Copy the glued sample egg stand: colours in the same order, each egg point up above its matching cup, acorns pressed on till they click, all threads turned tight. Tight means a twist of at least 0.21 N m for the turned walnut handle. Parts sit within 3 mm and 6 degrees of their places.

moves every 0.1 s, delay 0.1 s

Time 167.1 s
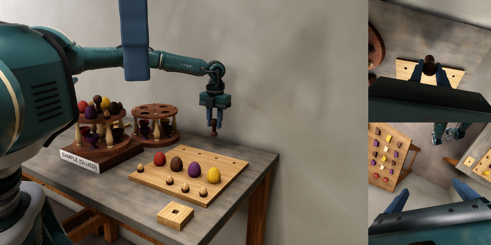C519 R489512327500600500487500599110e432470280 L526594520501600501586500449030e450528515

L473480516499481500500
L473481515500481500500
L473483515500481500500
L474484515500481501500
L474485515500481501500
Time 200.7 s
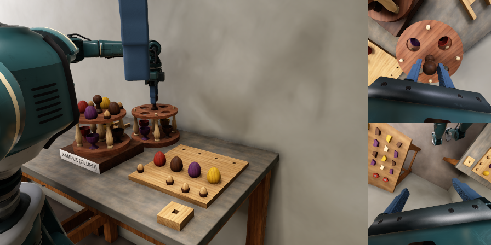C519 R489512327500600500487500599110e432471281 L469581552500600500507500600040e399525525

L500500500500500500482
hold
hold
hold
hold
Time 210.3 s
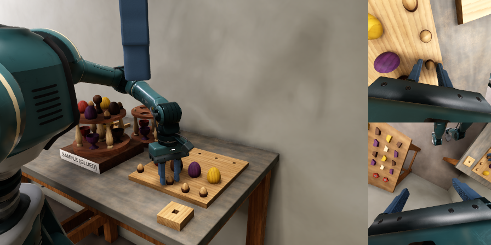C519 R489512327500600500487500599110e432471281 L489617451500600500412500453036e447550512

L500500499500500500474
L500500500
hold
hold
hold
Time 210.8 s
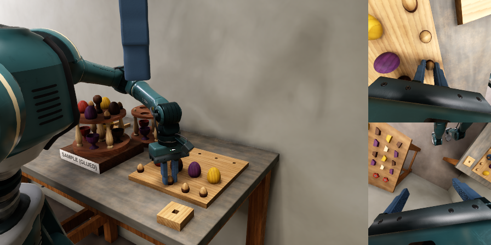C519 R489512327500600500487500599110e432471281 L489617450500600500412500453020e448550512

hold
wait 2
L500491501
L499480505
L497471516500499500500
L495467527
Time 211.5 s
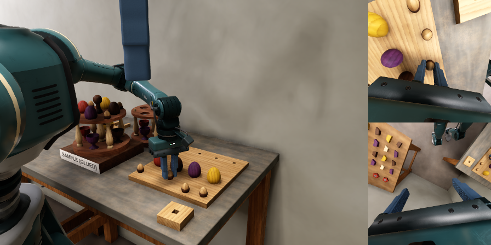C519 R490512327500600500487500599110e432471281 L488610453500600500412500453020e445546514

L493466536500498500500
L492468541500497500500
L491470544500496501500
L491472546500496501500
L491474546501496500500
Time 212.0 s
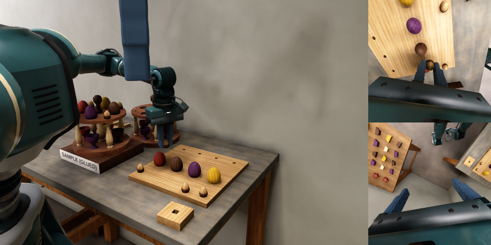C519 R489512327500600500487500599110e432471281 L484593475500600499415500448020e426535523

L491475547501496500500
L491475547500496500500
L491476548500495501500
L491478549501495501500
L491479548501495500500
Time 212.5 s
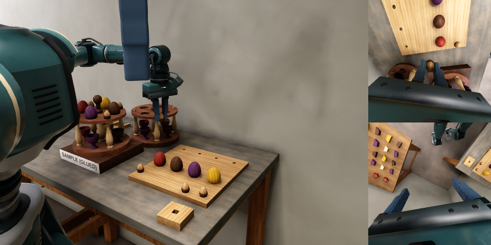C519 R489512327500600500487500599110e432471281 L479580501500600500419500441020e408528526

L491480548500496500500
L491480550500496500500
L491482550500495500500
L490483551501495500500
L490485551501495500500
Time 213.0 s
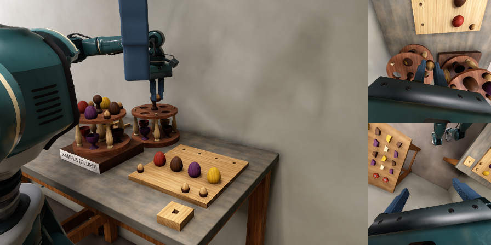C519 R489512327500600500487500599110e432471281 L474569528500600499424500434020e399525525

L490486552501496500500
L491490552501496500500
L491493552501496501500
L490499552501496501500
L491507551501496500500
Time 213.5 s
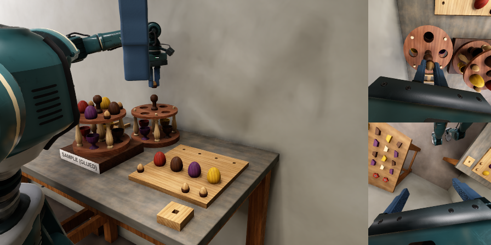C519 R489512327500600500487500599110e432471281 L468565556500600500430500429020e401525525

L492519546501497500500
L493530538501497500500
L496535524
L499534511
L500528503
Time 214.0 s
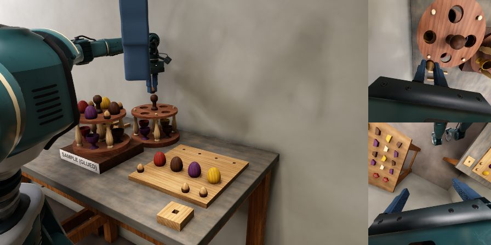C519 R489512328500600500487500599110e432471281 L465579572500600500433500426020e406527526

L500521501
L500512500
hold
hold
hold
hold
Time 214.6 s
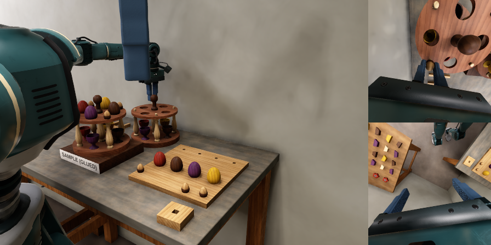C519 R489512327500600500487500599110e432471281 L465585572500600500433500426020e406528526

L501503500
L501506499
L501508499
L500507500
L500507500
L500507500
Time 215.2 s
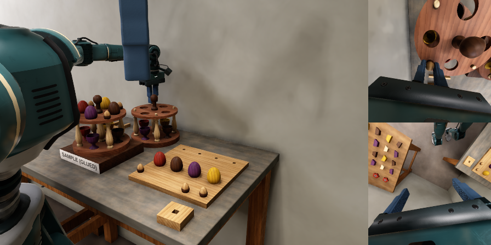C519 R489512327500600500487500599110e432471281 L465588572500600500433500426020e406528526

hold
hold
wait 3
L500503500500500500510
hold
hold
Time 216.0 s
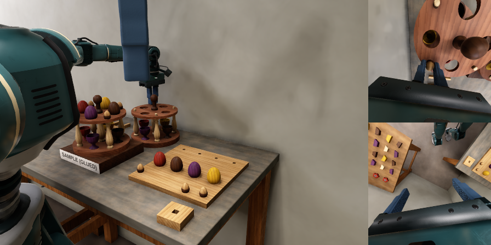C519 R489512327500600500487500599110e432471281 L465589572500600501433501426025e406528526

hold
L500495500
L500486500
L500480500
L500481500
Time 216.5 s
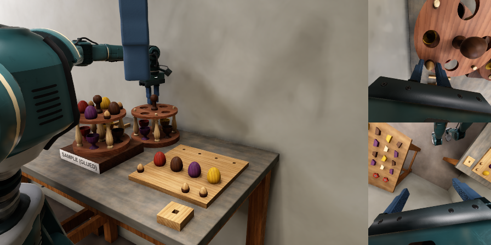C519 R489512327500600500487500599110e432471281 L465586572500600501433501426030e406528526

L500487500
hold
hold
hold
L500500500500500500470
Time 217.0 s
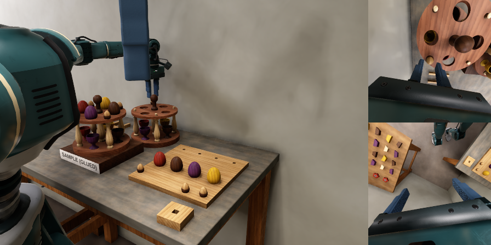C519 R489512327500600500487500599110e432471281 L465581572500600500433501426030e406527526

hold
hold
hold
hold
hold
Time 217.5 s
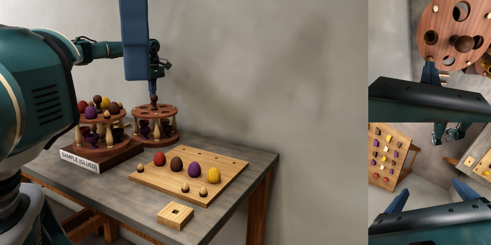C519 R489512327500600500487500599110e432471281 L465581572500600501433501426000e406527526

L500503500
L500508500
L500511500
L500510500
L500512500
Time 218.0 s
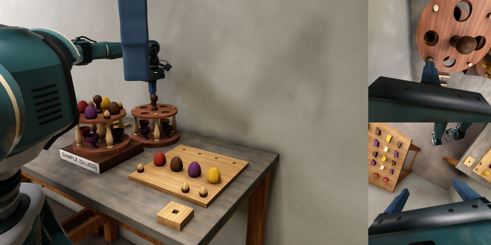C519 R489512327500600500487500599110e432471281 L465583572501600501433501426000e406527526

L500511501
L500507501
L500500501
L500496500499500501531
L500496500
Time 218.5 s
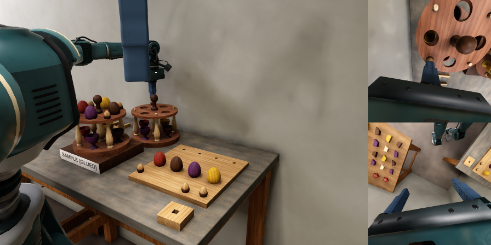C519 R490512328500600500487500599110e432471281 L465582572500600500433500426000e406528526

hold
hold
hold
hold
L500504500
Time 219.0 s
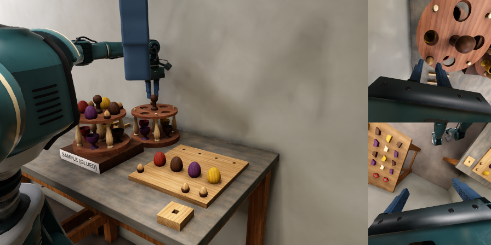C519 R489512328500600500487500599110e432471281 L465582572500600500433500426031e406528526

L500511500
L500515500
L500515500
L500510500
L500505500
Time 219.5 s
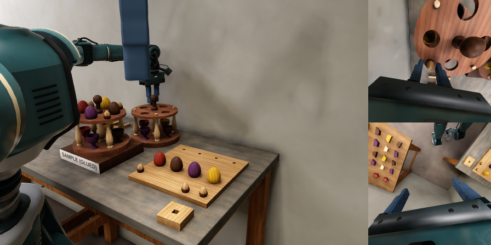C519 R489512327500600500487500599110e432471281 L465588572500600500433500426031e406528526

hold
hold
L500500500500500500479
hold
hold
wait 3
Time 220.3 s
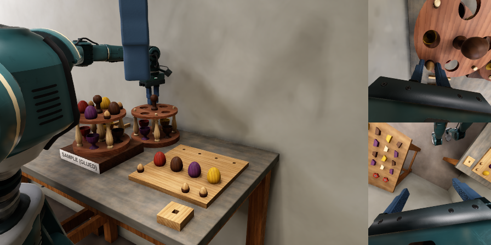C519 R489512327500600500487500599110e432471281 L465588572500600500433500426021e406528526

hold
hold
L500499500
L500497500
hold
L500497500
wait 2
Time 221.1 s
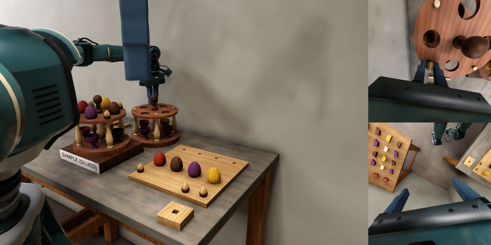C519 R489512328500600500487500599110e432471281 L465588572500600500433500426020e406528526

hold
hold
L500500500
L500501500500500500512
L500502500
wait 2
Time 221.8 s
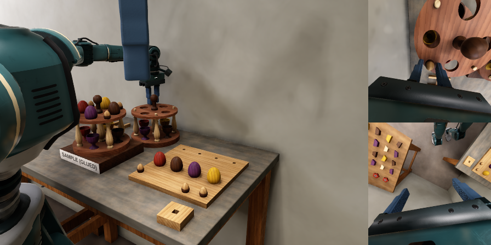C519 R489512327500600500487500599110e432471281 L465588572500600500433500426032e407528526

hold
hold
L500492500
L500484500
L499475500
L500471500
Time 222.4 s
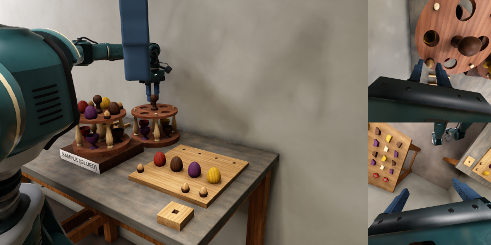C519 R489512327500600500487500599110e432471281 L465582572500600500433500426032e406528526

L500473500
L500480500
L500489500
hold
hold
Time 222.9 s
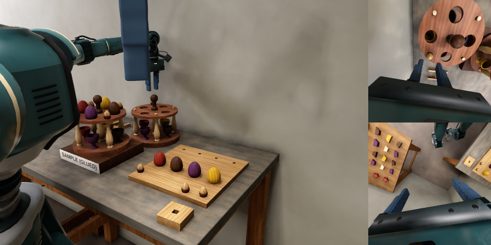C519 R489512327500600500487500599110e432471281 L465573572500600500433500426032e407527526

hold
B501499505
B503495517
B507491534
B511487550
B514484561
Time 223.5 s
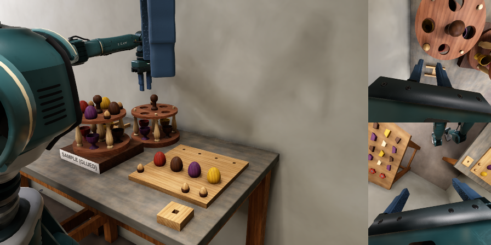C519 R498512332500600500478500598110e444471281 L451573574500600500440500420032e398527522

B516483565
B515483563
B513485555
B509489543
B505494526
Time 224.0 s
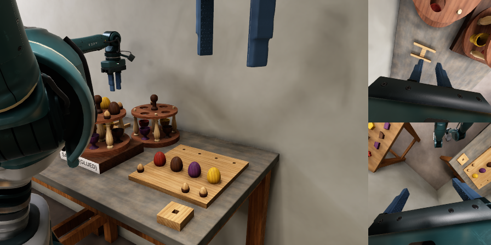C519 R517512347500600500457500591110e475471285 L420573573500600500459500409032e378527511

hold
hold
hold
hold
hold
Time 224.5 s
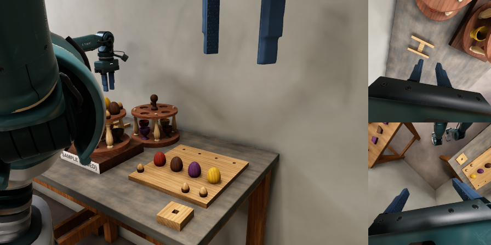C519 R518512348500600500456500590110e477471286 L417573573500600500460500408032e377527510

L501500500
L505499497
L513498493500500499500
L523496486499500498500
L533494479499500498500
L540492471499500497500
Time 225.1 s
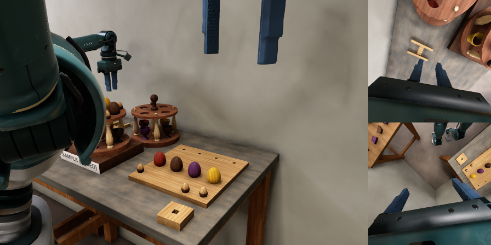C519 R518512348500600500456500590110e477471286 L424572568502600499460500408032e378527510

L545490463498500497500
L546489454498500497500
Re500500500 L545487447498500498500e507497502
L541487441498500499500e507496502
L535486437e508498502
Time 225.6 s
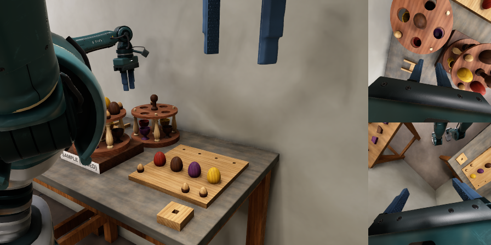C519 R518512348500600500456500590110e477471286 L448566545506600497460500408032e381527511

L527488434e508499502
Re500500501 L518489437499500501500e507496502
L510491440500500502500e507496502
L503494445501500503500e507497501
L498496451501500503500e506497501
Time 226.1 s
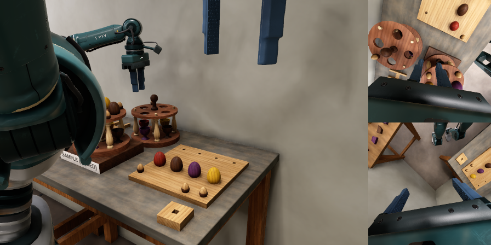C519 R518512348500600500456500590110e477471286 L459560512504600497460499408032e385526513

L496497461501500502500e504496500
L495499471501500502500e503497501
L495500479e502498500
L496500488500500501500
hold
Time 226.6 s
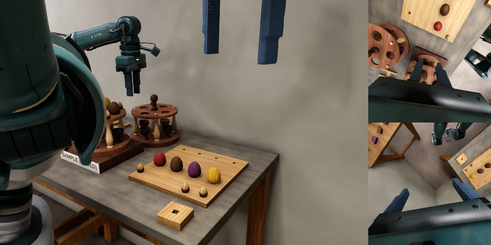C519 R518512348500600500456500590110e477471286 L457560495500600500460500408032e386524513

hold
hold
hold
L506504492
L513509483
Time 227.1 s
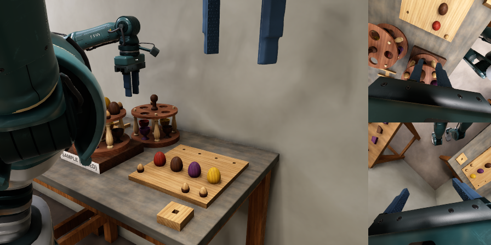C519 R518512348500600500456500590110e477471286 L457560494500600500460500408032e388524513

L522514473
L528518466
L531521462
L531522461500500500503
L532522460e549503497
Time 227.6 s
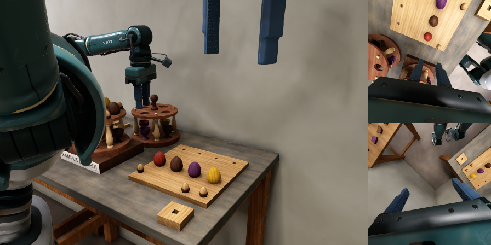C519 R518512348500600500456500590110e477471286 L470569478499600500460500408032e409526515

L532522460500500499504
L531523461
L530525461
L530527462
L530529463
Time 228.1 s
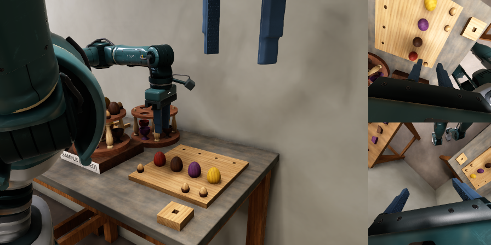C519 R518512348500600500456500590110e477471286 L487582456499600500460500408036e436531508

L528532465
L526534468
L520535476
L513533485
L506528494
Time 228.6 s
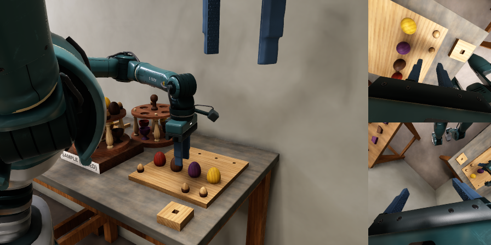C519 R518512348500600500456500590110e477471286 L500599440499600501460500408036e452540497

L502522498
L500512500
hold
hold
hold
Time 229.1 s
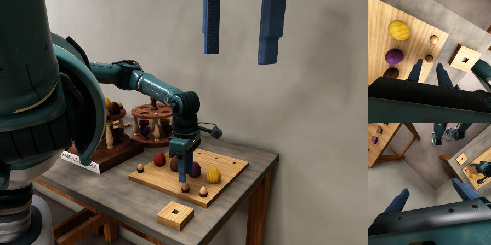C519 R518512348500600500456500590110e477471286 L501607439500600500460500408036e453543496

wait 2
L499506500
L498513501e499503500
L498519501
L500519500
L500517499
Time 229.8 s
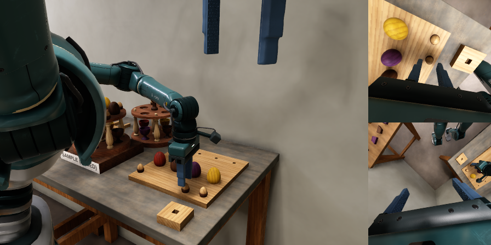C519 R518512348500600500456500590110e477471286 L500613440500600501460500408036e452546495

L500512500
L500507500
hold
L500500500
L499500500499500500474
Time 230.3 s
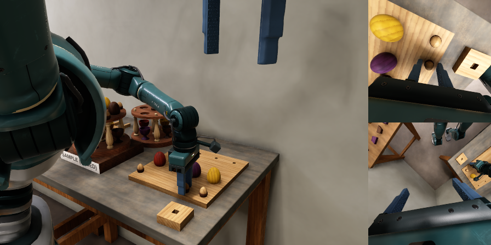C519 R518512348500600500456500590110e477471286 L501617439500600500460500408036e452548495

hold
L500500500500500500500
hold
hold
hold
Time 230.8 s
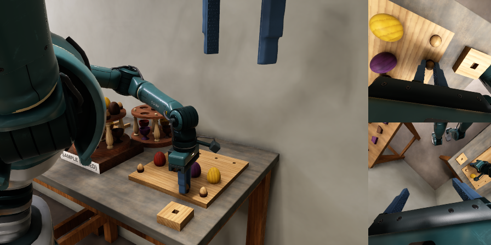C519 R518512348500600500456500590110e477471286 L500617439500600500460500408020e452548495

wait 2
L499491503
L496481509
L490476522
L483476535
L480476543
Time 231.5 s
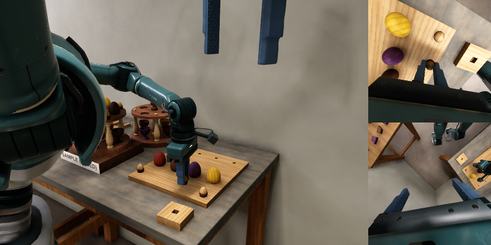C519 R518512348500600500456500590110e477471286 L497609446500600500460500408020e445542502

L479477545
L478479546
L478479547
L477480547
L477481548e456483511
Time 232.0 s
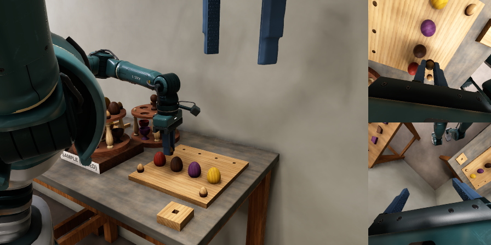C519 R518512348500600500456500590110e477471286 L486597470500600500460500408020e421535513

L478481548
L478482548
L477483548
L477483548
L477483548
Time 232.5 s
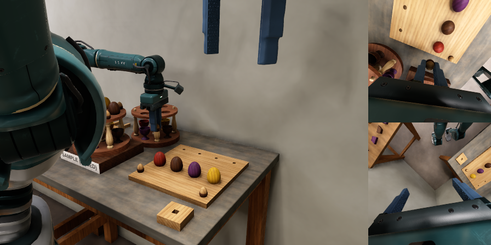C519 R518512348500600500456500590110e477471286 L473587496500600499460500408020e398529515

L478484549
L477486549
L477486549
L477487549
L477489549
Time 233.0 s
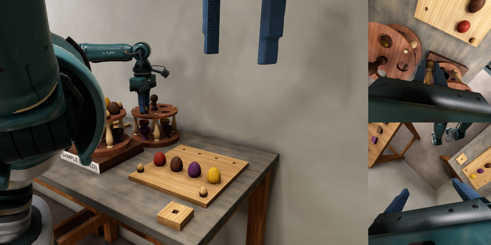C519 R518512348500600500456500590110e477471286 L461579522501600499460500408020e385527513

L477493549
L477497548501500501500
L481506539
L487514529
L493519516
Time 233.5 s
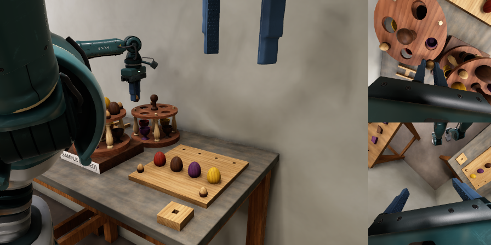C519 R518512348500600500456500590110e477471286 L449578546500600499460500408020e383527512

L498519505
L500512500
hold
hold
hold
hold
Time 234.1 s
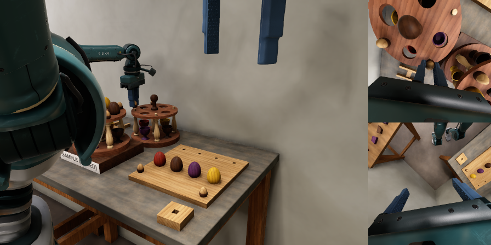C519 R518512348500600500456500590110e477471286 L448584549500600500460500408020e383528512

L500504500
L500507500
L500508501
L500507500
L500507500
L500506500
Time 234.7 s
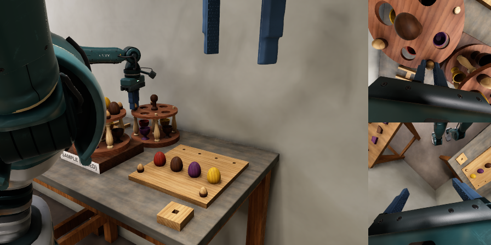C519 R518512348500600500456500590110e477471286 L448588549500600500460500408020e383529512

L500504500
hold
hold
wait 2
L499504500500500500510
hold
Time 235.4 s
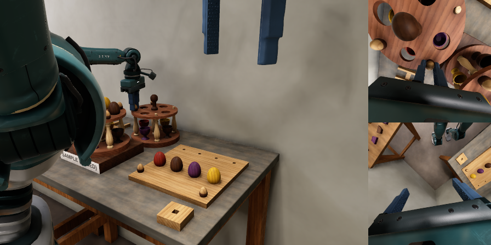C519 R518512348500600500456500590110e477471286 L448589549500600500460500408025e383529512

hold
hold
L500494500
L500485500
L500481500
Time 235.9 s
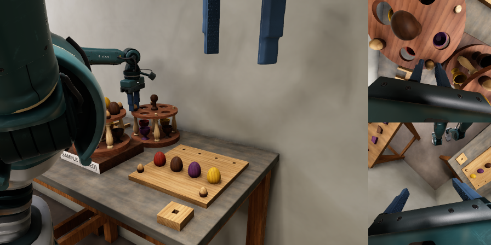C519 R518512348500600500456500590110e477471286 L448587549500600500460500408030e382528512

L500482500
L501488500
L500495500
hold
hold
L500500500500500500470
